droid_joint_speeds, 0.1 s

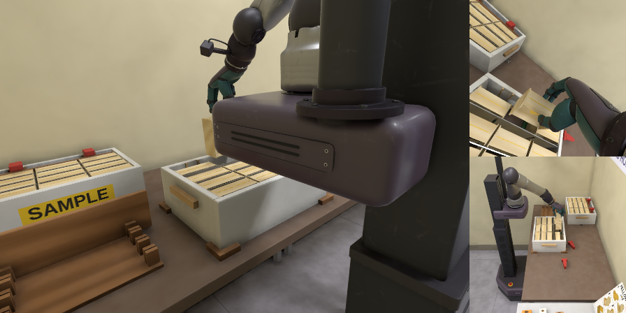R joints 81 47 78 139 62 -37 -95, 418 -55 1030, 3 -5 -100, 100 -2 3, 34, tips 15 21 125, 24 70 126, 7 71 125, -10 43 56, -22 41 51. Torso joints 796. Base. Camera -186 383 1145, 75 -59 -31, -63 -78 -5

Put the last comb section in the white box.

[-0.26, 0.27, -0.32, -0.05, -0.29, -0.16, 0.11, 0.80, 0.000, 0.000, 0.000, 0.000, 0.000, 0.000, 0.000, 0.000, 0.000, 0.000, 0.000, 0.000, 0.000, 0.000, 0.000, -0.001, 0.000, 0.000, 0.00]
